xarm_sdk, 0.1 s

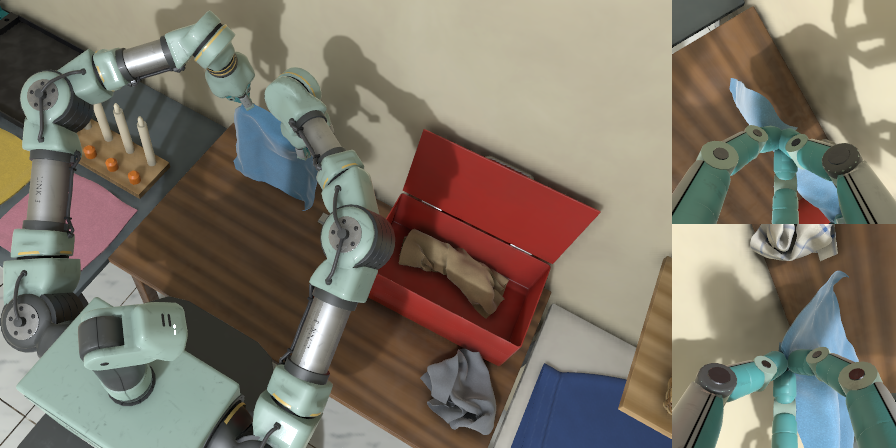R 616 36 272, 39 -1 -92, -59 77 -25, 3, tips 0 -6 147, 9 7 147, -9 6 147. L 616 207 303, 39 -1 -92, 92 -1 39, 0, tips 0 2 148, 6 -5 148, -7 -3 144. Base. Camera -84 -304 1232, 49 18 -85, 49 -87 10
right.set_servo_cartesian([615.9, 35.6, 271.9, -164.5, 17.3, -138.0])
right.set_gripper_position(17)
right.move_thumb(0.0, -5.8, 146.6)
right.move_index(8.9, 7.0, 146.5)
right.move_middle(-9.3, 6.1, 146.7)
left.set_servo_cartesian([616.3, 206.8, 302.6, 156.9, 0.2, 89.4])
left.set_gripper_position(0)
left.move_thumb(0.0, 2.4, 147.5)
left.move_index(6.2, -5.0, 148.0)
left.move_middle(-7.4, -2.7, 144.0)
base.move(0.0, 0.0, 0.0)

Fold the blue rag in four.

right.set_servo_cartesian([630.7, 35.7, 272.6, -163.8, 18.0, -137.8])
right.set_gripper_position(167)
right.move_thumb(0.0, 19.0, 129.3)
right.move_index(-19.5, -11.9, 122.0)
right.move_middle(20.9, -12.1, 121.5)
left.set_servo_cartesian([631.0, 206.9, 303.2, 155.9, -0.3, 89.4])
left.set_gripper_position(201)
left.move_thumb(0.0, -24.2, 128.5)
left.move_index(-25.8, 14.7, 119.3)
left.move_middle(18.2, 10.2, 123.9)
